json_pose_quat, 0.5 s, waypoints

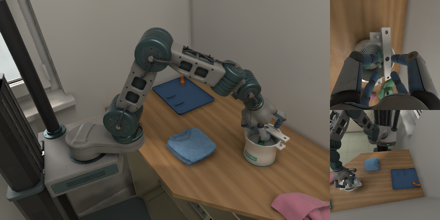R 682 -223 145, 49 8 -87, 73 -57 36, 52, tips 0 -36 157, 35 0 157, 0 35 157, -36 0 158. Base. Camera 129 -781 793, 24 76 -60, 93 -36 -8
{"arm": {"position": [0.682, -0.223, 0.145], "rotation": [0.082, 0.853, 0.454, 0.245], "gripper": 0.052, "thumb": [0.000, -0.036, 0.157], "index": [0.035, 0.000, 0.157], "middle": [0.000, 0.035, 0.157], "ring": [-0.036, 0.000, 0.158]}, "base": [0.000, 0.000, 0.000]}

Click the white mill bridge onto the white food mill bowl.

{"arm": {"position": [0.695, -0.221, 0.158], "rotation": [0.028, 0.879, 0.469, 0.078], "gripper": 0.053, "index": [0.036, 0.000, 0.157], "middle": [0.000, 0.036, 0.157], "ring": [-0.037, 0.000, 0.157]}}
